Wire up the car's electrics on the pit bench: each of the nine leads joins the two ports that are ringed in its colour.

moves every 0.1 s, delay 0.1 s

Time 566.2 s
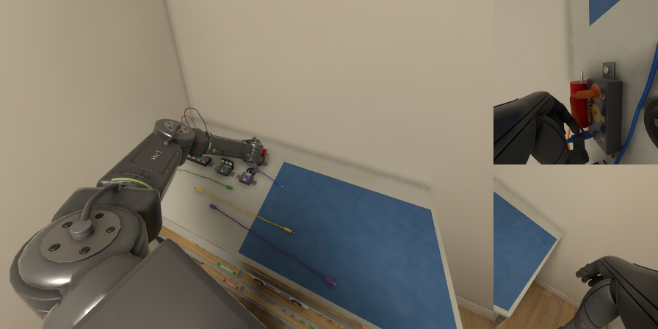C546 R624577225500600500559500581081t513490603i518589604m503590605r489590602l476588586e588563142 L499643412451569553427500431001t514472591i516455592m506462554r491464548l482465544e450572339 E537546

L500501499t501493497i501506497
Lr500499499
hold
Lt502492496i502508496
Lt502486493i503513492m500500501r500500501l501500501
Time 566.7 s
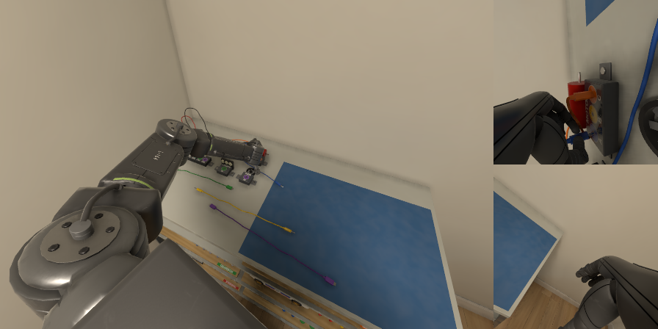C546 R624577225500600500559500581081t513490603i518589604m503590605r489590602l476588586e588563142 L499644412450568553427501431001t514472591i516455592m506462553r492464547l481465543e450572339 E537546

Lt504479486i504519484r500501501
Lt505472477i505525475
Lt505474481i505523479m500500499r500500499l500500499
L499500499t504478485i504520484m500500498r500499498
L499502499t504482489i503517488
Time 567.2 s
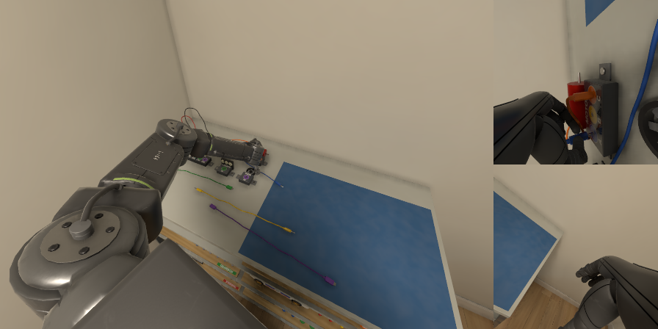C546 R624577225500600500559500581081t513490603i518589604m503590605r489590602l476588586e588563142 L499644411450568553427501431000t513472592i516455593m506462553r492464547l482465543e450572339 E537546

L499504499l500499499
L498506499501500499500t504480487i504518487l500499500
L497508499502500498500t505477484i505520484
L497508499502500498500t505474481i505522481
L496508499t506472478i506524478m500500501
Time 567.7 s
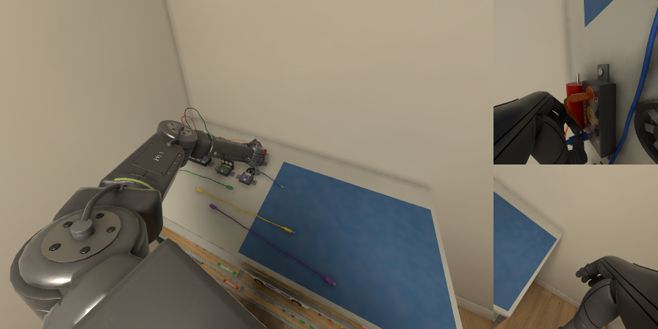C546 R624577226500600500559500581081t513490603i518589604m503590605r489590602l476588586e588563142 L499645412451568554427503431000t512472592i516455592m506462552r492463546l481464542e450573339 E537546

L496507500501500499500t507470475i507526475
L496504501t510470474i506522477r500500501
Lt511474480i502509493
L504501503t509477482i498498510
Lt508478481i497495513
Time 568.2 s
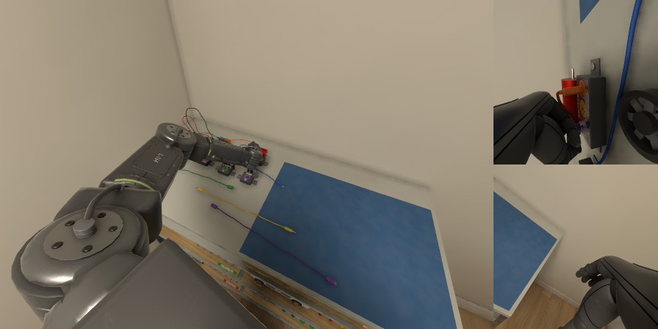C546 R625577226500600500559500581081t513490603i518589604m503590605r489590602l476588586e589563143 L498647411452568555428504431000t512459587i522482571m506462553r492463548l481464543e451574339 E537546

Lt508478480i498498506
Lt509477478i499499501
L501502503l500501500
Li500499501
hold
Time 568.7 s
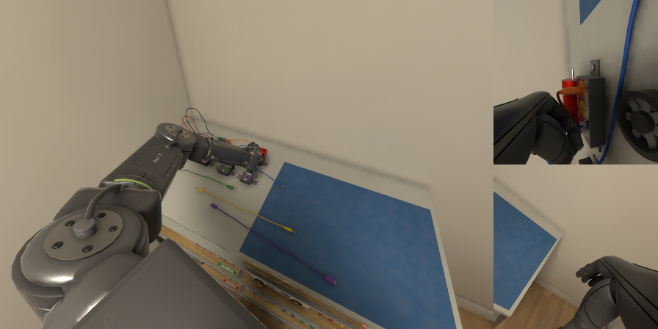C546 R624577226500600500559500581081t513490603i518589604m503590605r489590602l476588586e589563143 L498647411452568555427505431000t512457588i521481575m506462553r492463548l481465543e450574339 E537546

hold
Li499499502
hold
L504502504
hold
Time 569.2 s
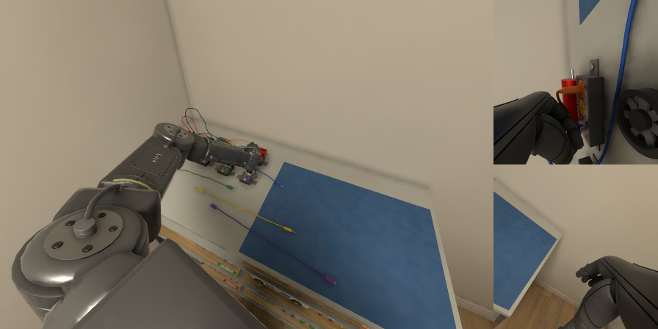C546 R624577226500600500559500581081t513490603i518589604m503590605r489590602l476588586e589563143 L497647410452568555427504431000t512456588i521481575m506462553r492463548l481465543e449574339 E537546

hold
hold
hold
hold
hold
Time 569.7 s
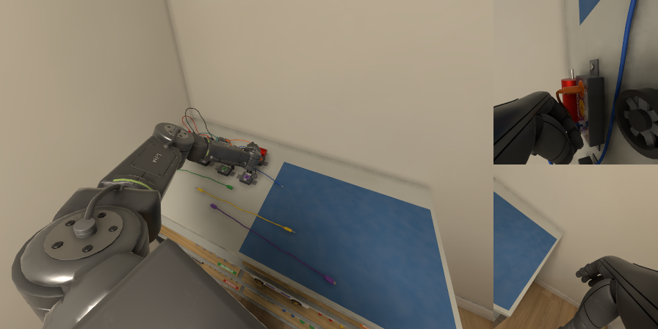C546 R624577226500600500559500581081t513490603i518589604m503590605r489590602l476588586e589563143 L497647410452568555427505431000t512456588i521480575m506462553r492463548l481465543e449574339 E537546

hold
hold
hold
hold
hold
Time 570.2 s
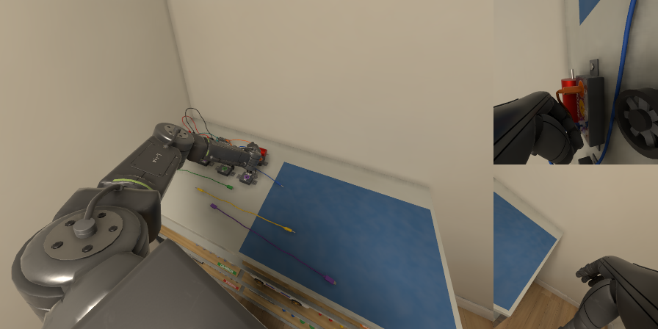C546 R624577226500600500559500581081t513490603i518589604m503590605r489590602l476588586e589563143 L497647410452568555427505431000t512456588i521480575m506462553r492463548l481465543e449574339 E537546

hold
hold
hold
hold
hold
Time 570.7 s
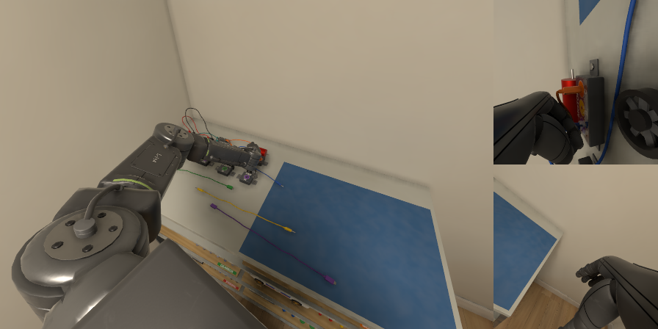C546 R624577226500600500559500581081t513490603i518589604m503590605r489590602l476588586e589563143 L497647410452568555427505431000t512456588i521480575m506462553r492463548l481465543e449574339 E537546

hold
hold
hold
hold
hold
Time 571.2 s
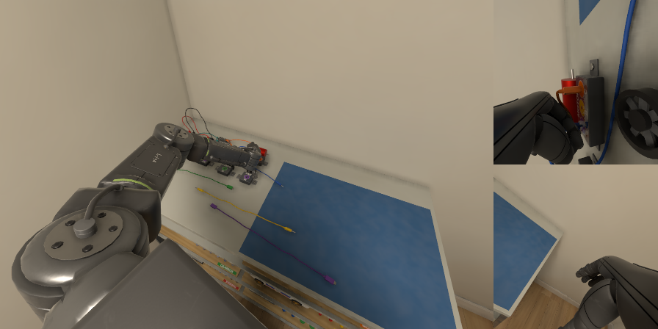C546 R624577226500600500559500581081t513490603i518589604m503590605r489590602l476588586e589563143 L497647410452568555427505431000t512456588i521480575m506462553r492463548l481465543e449574339 E537546

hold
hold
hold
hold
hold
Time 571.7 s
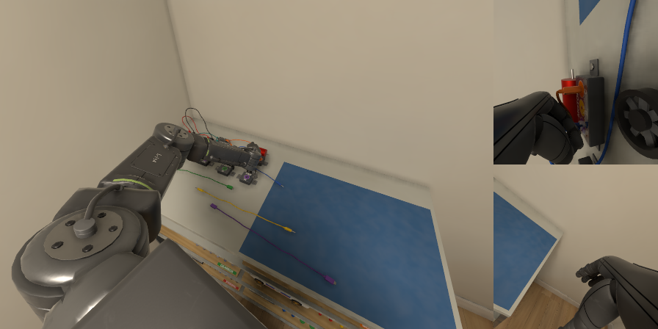C546 R624577226500600500559500581081t513490603i518589604m503590605r489590602l476588586e589563143 L497647410452568555427505431000t512456588i521480575m506462553r492463548l481465543e449574339 E537546

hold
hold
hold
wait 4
L501502502
hold
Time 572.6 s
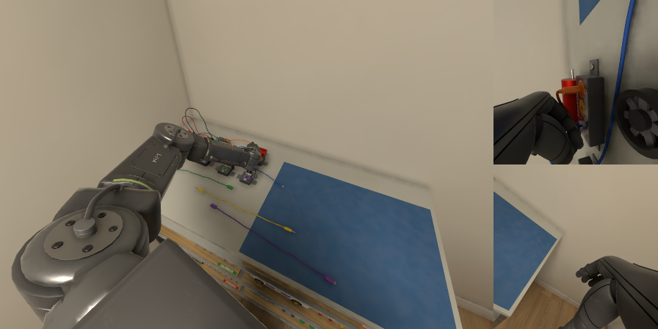C546 R624577226500600500559500581081t513490603i518589604m503590605r489590602l476588586e589563143 L497647410452568555427505431000t512456588i521480575m506462553r492463548l481465543e449574339 E537546

Lm500500499
hold
Li500500501
Lt508482482i499496504m500501500r500501500l500500501
Lt504494492i496484512m500500502r500502502l501501503
Lt502511501i494472516m500501504r500503506l501502506
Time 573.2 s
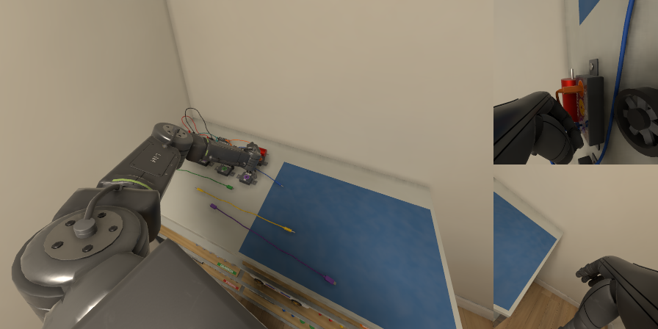C546 R624577226500600500559500581081t513490603i518589604m503590605r489590602l476588586e589563143 L497647410452568555427504431000t511455588i518479576m506462554r492464549l482466544e448574339 E537546

Lt503521503i497470516m500501506r500501504l501501504
Lt505522504i498468513r500500502
Lt505515503i495470507m499499505r500500503l500500502
Lt503505500i494475504m499500504
Li494475505m500501503r500501503
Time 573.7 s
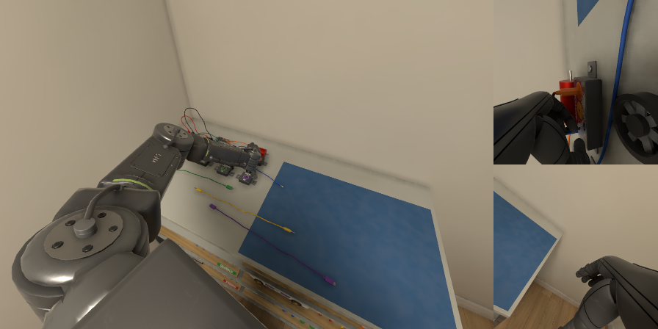C546 R624577226500600500559500581081t513490603i518589604m503590605r489590602l476588586e588563142 L497647409452568555427504432008t514476591i515448588m505462562r492466555l482467549e448574338 E537546

L502492503499499500500i494479504m500501501r500501502l500500501
L508482500496500498500i496491501
L512473500493500497500i498499500
L513470502490500496500i498504500r500500499
L510476502491500496500i499508500
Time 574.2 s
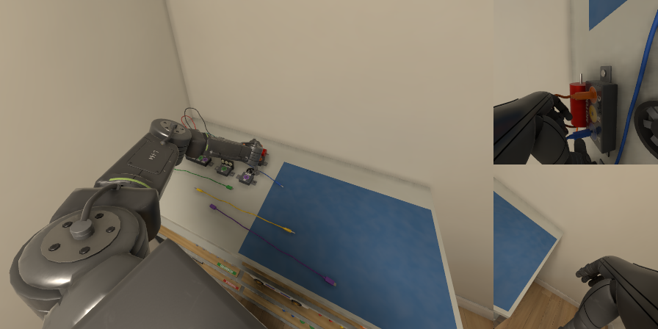C546 R624577225500600500559500581081t513490603i518589604m503590605r489590602l476588586e588563142 L500641409453573551427501431016t514476590i512431593m505463563r492467556l482467550e447570339 E537546

L506485502i500509500
L502494501497500498500i501511499
Li501509498
hold
hold
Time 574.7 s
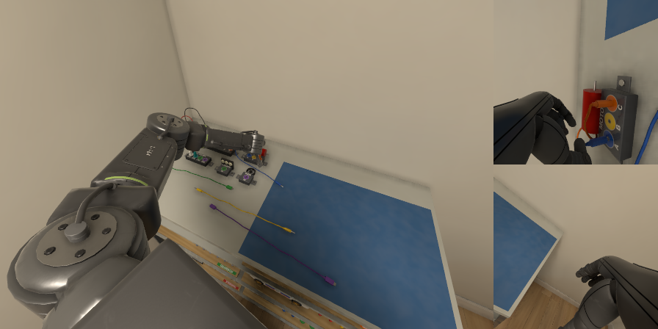C546 R624577225500600500559500581081t513490603i518589604m503590605r489590602l476588586e588563142 L502637410456577547427500431009t514475590i514445591m505463562r492467556l482467550e447568339 E537546

L499499499i500501500
Li500503500
Lt500498500i500505500
Lt500497500
Lt500496500i500505500
Li500505500
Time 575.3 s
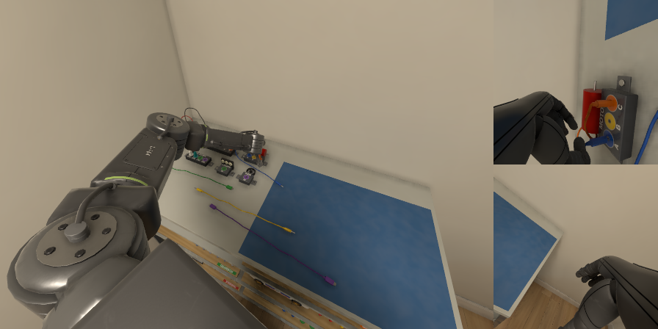C546 R624577225500600500559500581081t513490603i518589604m503590605r489590602l476588586e588563142 L502637410456577547427500431003t514472590i515450592m505464562r492467556l482467550e447568339 E537546

Li500505500
Lt500498500i501505500
Lt500497500i501505499
Lt500496500i501504499
Lt500496500
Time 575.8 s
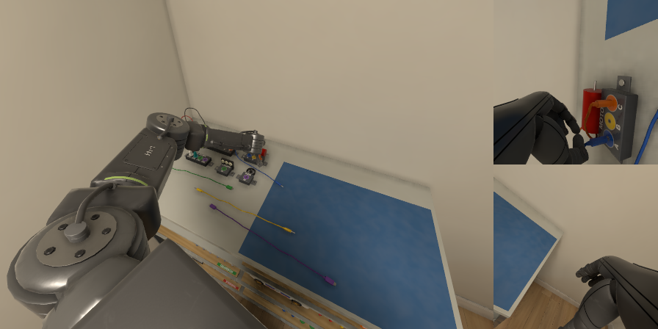C546 R624577225500600500559500581081t513490603i518589604m503590605r489590602l476588586e588563142 L502637410456577547427500431000t514468590i516457591m505464562r492467556l482467550e447568339 E537546

L498499499t500496500
L495497499t500496500i500501500
L491495500t501500499
L489495502t500498498i500503498m500500498r500499498l500500499
L489498504i500504498m500500497r500500498l500500498
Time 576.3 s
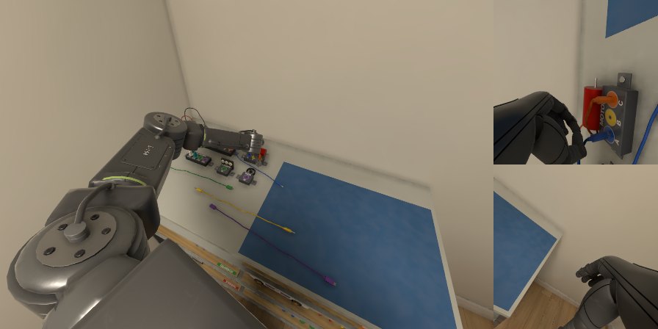C546 R624577225500600500559500581081t513490603i518589604m503590605r489590602l476588586e588563142 L499636410456577547427500431000t514467590i516457591m505463561r492466555l482467550e445567339 E537546

L492503504t500497499r500500497
L495508503m500500497r500500498l500500498
L497511501
L498513501r500499499l500499498
L498513500t502493496i502506496r500499499
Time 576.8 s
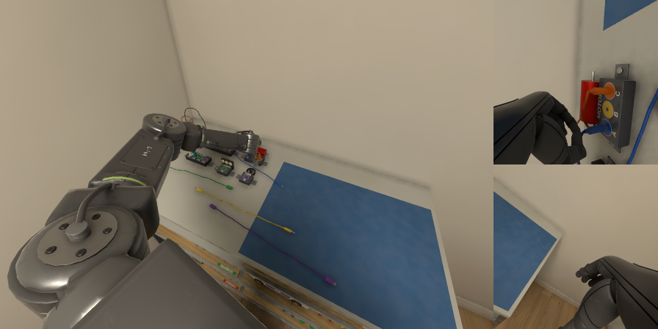C546 R624577225500600500559500581081t513490603i518589604m503590605r489590602l476588586e588563142 L498639412456577547427500431000t513466590i516458591m505463558r492466552l482467547e445569339 E537546

L498513501t503489494i502510494m500500498r500499498
L498511501t503488493i502510493r500500498l500499498
Lm500500497r500500498
Lr500500498
Lm500500498r500500498l500500498
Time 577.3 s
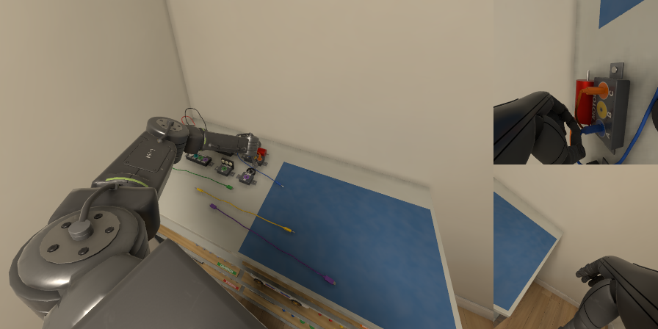C546 R624577226500600500559500581081t513490603i518589604m503590605r489590602l476588586e588563143 L498641413456577547427500431000t513466590i517458590m505463555r492465549l482465545e446570340 E537546

Lm500499498r500499498
hold
hold
Lr499499499
hold
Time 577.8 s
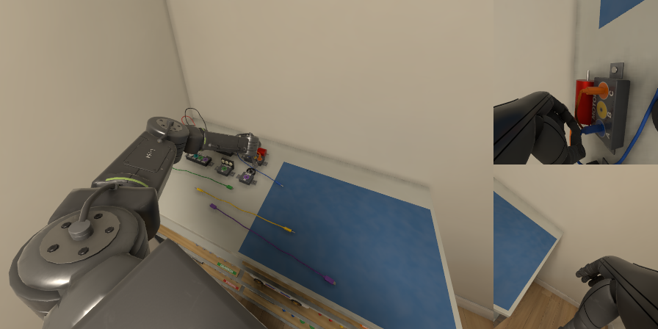C546 R624577226500600500559500581081t513490603i518589604m503590605r489590602l476588586e588563143 L498641413456577547427500431000t513466589i517458590m505462553r492464547l481465543e446570340 E537546

hold
hold
hold
L501493497t503489494i502509494e499492502
L505479492t502496498i500502498m500500502r500500501l501500501
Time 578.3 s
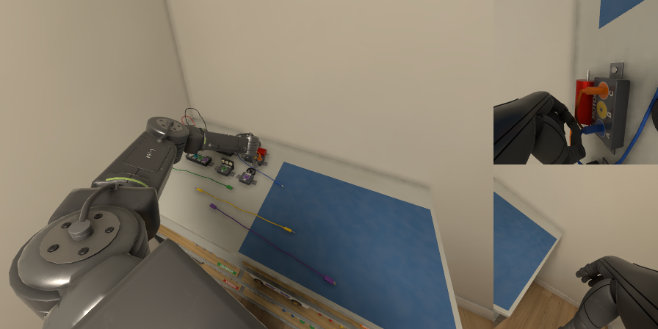C546 R624577226500600500559500581081t513490603i518589604m503590605r489590602l476588586e588563142 L498640412456577546427500431000t513466590i516458591m505462553r491464547l481465543e446569339 E537546

L510466486498500498500t501509501i498488501m500500504r500502506l501501503
L512458481495499495500t501517501i498480501m500501509r500501505l501502506
L512463477490500490500t500517502i497481501m500501507r500501504l500501504
L511473476486500487500i499489500
L511482476483500485500t500504500m500500502r500500502l500500501
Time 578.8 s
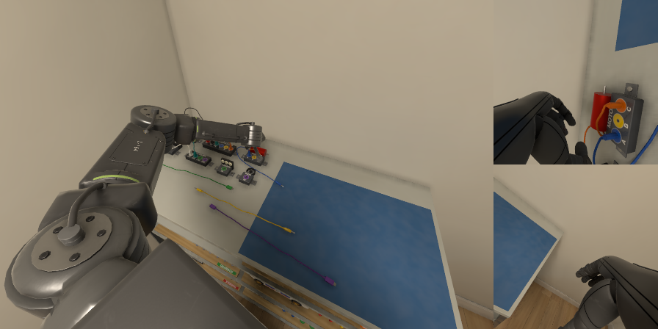C546 R624577225500600500559500581081t513490603i518589604m503590605r489590602l476588586e588563142 L503627404463584539427500431019t514482591i514438592m505464562r491465553l482467548e440562339 E537546

L511487477482500484500i500499500l500500501
L511488477482500483500r500500502l500500501
L511488477482500483500l500500501
L510490476482500483500l501500501e488494497
L511494476482501483500r500501501e490497497
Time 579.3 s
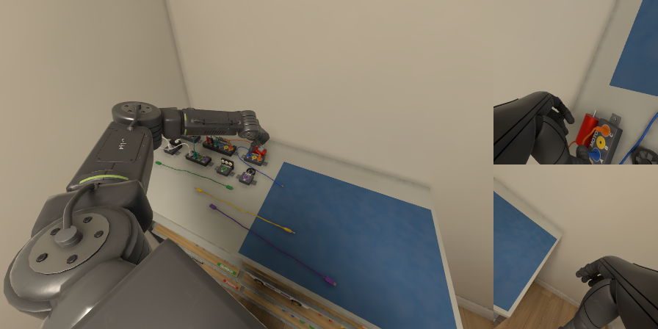C546 R624577225500600500559500581081t513490603i518589604m503590605r489590602l476588586e588563142 L509623394485598515427500431020t514483591i514438591m505464563r491465555l482467549e434559338 E537546

L510499476482501483500e491500497
L511503476482501483500e492502497
L510506477482500483500e493506497
L510507477482500484500
L510508477482500484500
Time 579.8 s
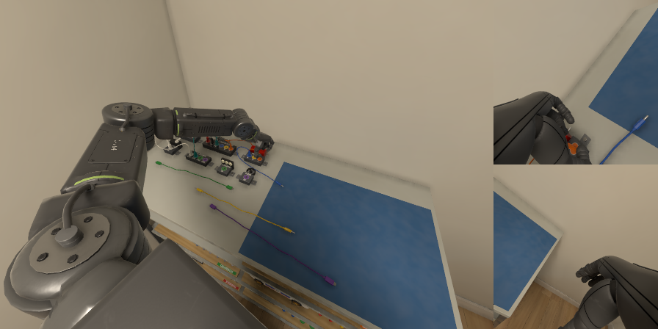C546 R624577225500600500559500581081t513490603i518589604m503590605r489590602l476588586e588563142 L515625382512598486427499432020t514484591i514438591m505464563r491466556l482467550e430560336 E537546

L510509477483500484500
L509516479484500485500
L508523482487500487500
L506531487
L504534491496500496500
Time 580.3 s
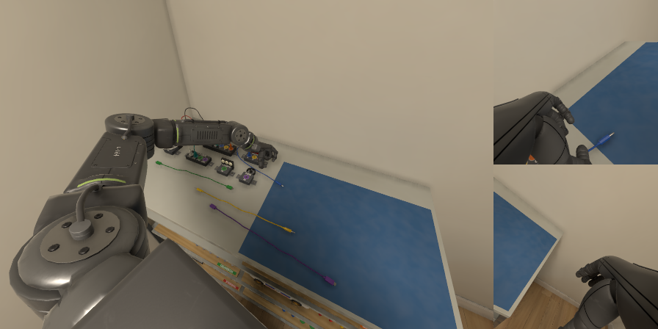C546 R624577226500600500559500581081t513490603i518589604m503590605r489590602l476588586e588563142 L519633374529590468426500432020t514484591i514438591m505464563r491466556l482467550e430567335 E537546

L502525495
hold
hold
hold
hold
hold
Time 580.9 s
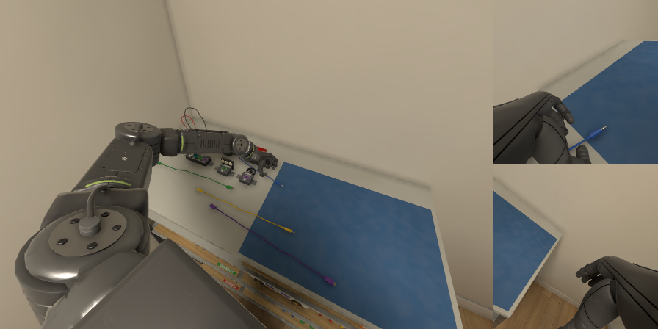C546 R624577225500600500559500581081t513490603i518589604m503590605r489590602l476588586e588563142 L520638373529590468426500432021t514484591i514438591m505464563r491466556l482467550e431570335 E537546

L505506494500497500500
L511513489500494500500
L515517484500492500500e513498505
L515516484500492500500e513497505
L511511488500494499500e511498504
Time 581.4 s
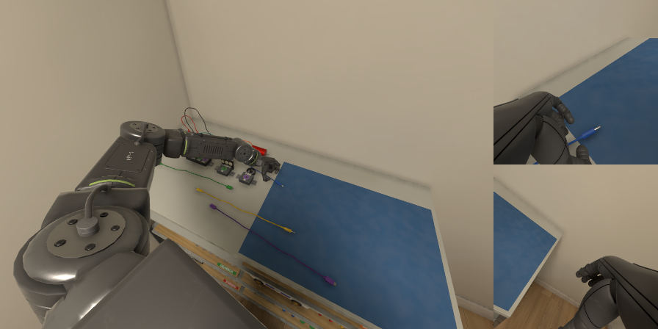C546 R624577226500600500559500581081t513490603i518589604m503590605r489590602l476588586e588563142 L524643369531590470432499427021t514484591i514438591m505464563r491466556l482467550e434570336 E537546

hold
hold
hold
hold
hold
L504507505t500495500i500505500
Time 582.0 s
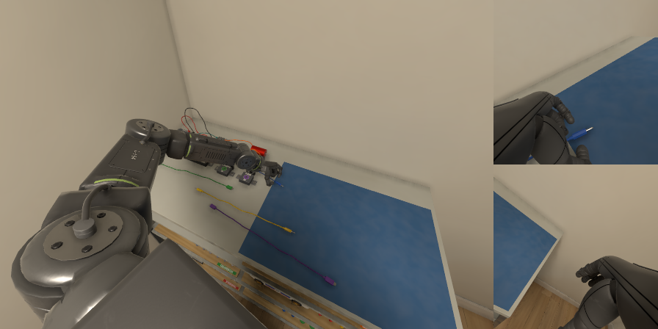C546 R624577225500600500559500581081t513490603i518589604m503590605r489590602l476588586e588563142 L526645368533590471434500425021t514484591i514438591m505464563r491466556l482467550e436570336 E537546

L508516510500499500500
L511522513500498500500i501505500
L510523513
L506521509501498500500t500499500
L502517504t500501499i500502499
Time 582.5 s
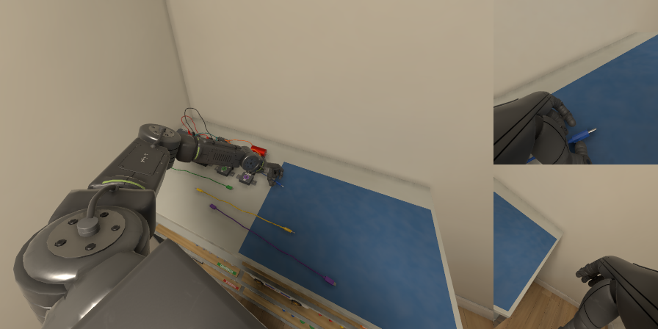C546 R624577226500600500559500581081t513490603i518589604m503590605r489590602l476588586e588563142 L529652372533590471435499424013t514479591i515443591m505464563r491466556l482467550e443576336 E537546

L499510501t501497498i501506498m500500498r500500498l500500499
Lt500500499i500501500m500500499r501500500l500500501
Lt500495499i500504499m500500499r500500499l500500499
Lt499500501i499497501m500500501r500500501l500500501
hold
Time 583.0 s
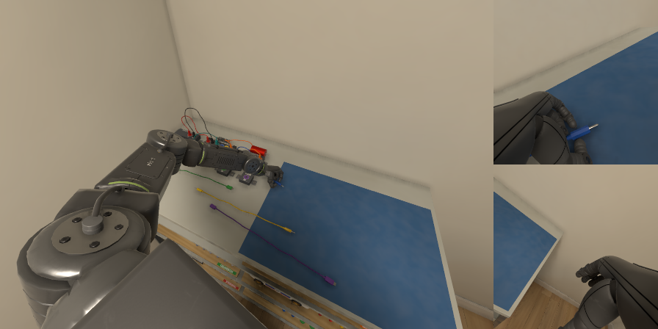C546 R624577226500600500559500581081t513490603i518589604m503590605r489590602l476588586e588563142 L530655373533590472436500423008t515476589i515447590m505464561r492466555l482467549e444577336 E537546

Lt499502502
Lt500497501i500504501
Lt500496501
hold
Lt500497500i501505500
